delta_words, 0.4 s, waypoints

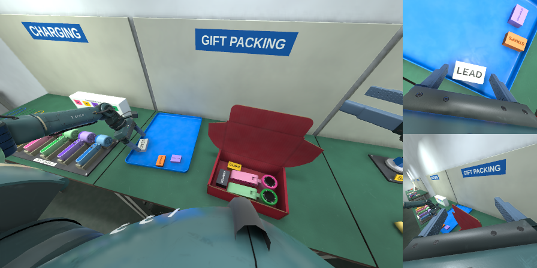R 328 141 242, -51 8 86, 86 1 51, 110. L -311 511 459, 42 91 3, 8 -1 -100, 95. Base. Camera 1353, 0 70 71, 100 0 0

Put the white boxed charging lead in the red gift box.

R right 0 L right 5 down 25 tipaway 0 close 6 B500500500
